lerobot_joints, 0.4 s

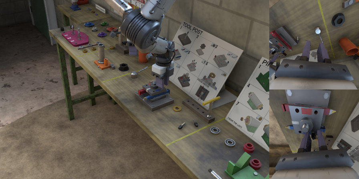R joints -44 -7 -27 96 -26 -60 108, 31 -30 102, 0 0 -100, 98 20 0, 22. L joints -13 50 -74 119 0 -68 42, 39 214 164, 0 0 -100, 61 79 0, 24. Torso joints 710. Base. Camera -717 -904 818, 47 69 -55, 82 -57 -1
{"right_j1.pos": -43.6, "right_j2.pos": -6.6, "right_j3.pos": -26.9, "right_j4.pos": 96.2, "right_j5.pos": -26.3, "right_j6.pos": -60.0, "right_j7.pos": 108.5, "right_grip.pos": 23, "left_j1.pos": -12.8, "left_j2.pos": 49.7, "left_j3.pos": -74.2, "left_j4.pos": 118.9, "left_j5.pos": -0.5, "left_j6.pos": -67.8, "left_j7.pos": 42.3, "left_grip.pos": 25, "t1.pos": 710.1, "forward.pos": 0.0, "left.pos": 0.0, "turn_left.pos": 0.0}

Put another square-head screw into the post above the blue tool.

{"right_j1.pos": -43.9, "right_j2.pos": -6.7, "right_j3.pos": -27.0, "right_j4.pos": 96.8, "right_j5.pos": -26.4, "right_j6.pos": -60.6, "right_j7.pos": 108.2, "right_grip.pos": 23, "left_j1.pos": -12.8, "left_j2.pos": 49.7, "left_j3.pos": -74.2, "left_j4.pos": 118.9, "left_j5.pos": -0.5, "left_j6.pos": -67.8, "left_j7.pos": 42.3, "left_grip.pos": 25, "t1.pos": 710.1, "forward.pos": 0.0, "left.pos": -0.1, "turn_left.pos": 0.0}
